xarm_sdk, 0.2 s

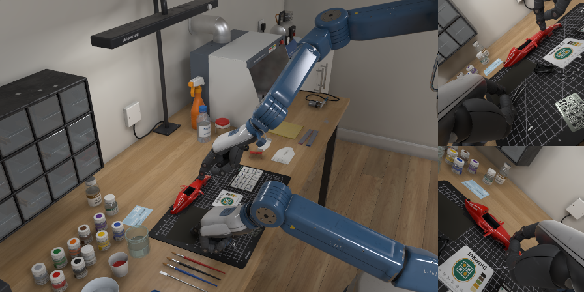R 715 236 804, 0 0 -100, 98 21 0, 0, tips 46 111 134, 41 156 172, 8 57 91, -14 53 84, -31 53 77. L 599 503 762, 7 0 -100, -100 5 -7, 0, tips 42 -112 134, 32 -174 165, 8 -50 103, -13 -47 95, -28 -47 89. Camera 238 1201 1568, 40 -76 -51, -89 -46 -1
right.set_servo_cartesian([715.2, 235.8, 804.0, -179.8, -0.2, 102.1])
right.set_gripper_position(0)
right.move_thumb(46.2, 110.9, 134.3)
right.move_index(40.8, 156.0, 172.4)
right.move_middle(7.5, 56.9, 90.6)
right.move_ring(-13.8, 53.1, 83.6)
right.move_little(-30.8, 52.8, 77.5)
left.set_servo_cartesian([598.9, 502.6, 761.5, -176.2, 0.3, -93.0])
left.set_gripper_position(0)
left.move_thumb(42.3, -111.9, 134.0)
left.move_index(32.2, -174.0, 164.6)
left.move_middle(8.1, -50.4, 102.7)
left.move_ring(-12.5, -46.7, 95.1)
left.move_little(-27.8, -47.4, 89.2)

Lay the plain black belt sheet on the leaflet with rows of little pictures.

right.set_servo_cartesian([715.2, 235.7, 802.5, -179.5, -0.1, 102.2])
right.move_thumb(46.1, 111.0, 134.4)
right.move_index(40.8, 155.7, 172.5)
right.move_middle(7.5, 56.9, 91.2)
right.move_ring(-13.7, 52.8, 83.7)
right.move_little(-30.5, 52.8, 77.5)
left.set_servo_cartesian([597.4, 504.6, 758.0, -177.5, 0.4, -93.1])
left.move_thumb(42.8, -111.3, 134.3)
left.move_index(31.8, -170.7, 166.7)
left.move_middle(8.1, -50.5, 102.9)
left.move_ring(-12.9, -46.6, 95.3)
left.move_little(-26.3, -47.4, 89.5)
